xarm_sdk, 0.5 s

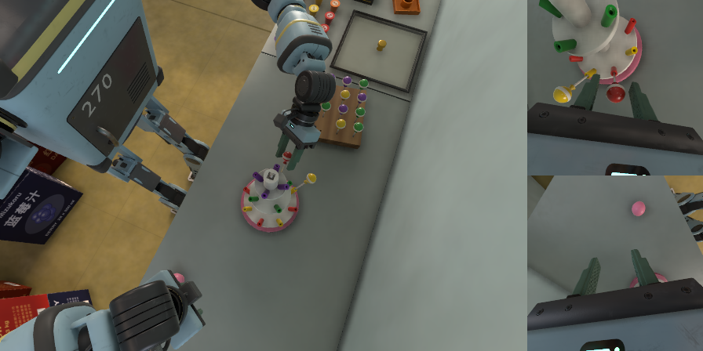R 411 -345 1008, 0 -1 -100, -87 49 0, 50. L 476 51 898, -6 -60 -80, -75 56 -36, 47. Base. Camera 532 -232 1609, -13 29 -95, 93 37 -1
right.set_servo_cartesian([411.3, -345.3, 1008.4, -179.8, -0.5, -119.6])
right.set_gripper_position(388)
left.set_servo_cartesian([475.6, 50.6, 898.1, -155.6, -28.9, -139.0])
left.set_gripper_position(367)
base.move(0.0, 0.0, 0.0)

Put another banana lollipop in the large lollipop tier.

right.set_servo_cartesian([411.2, -345.1, 1008.6, -179.8, -0.5, -119.6])
left.set_servo_cartesian([477.1, 72.6, 921.9, -156.7, -28.1, -138.5])
left.set_gripper_position(366)
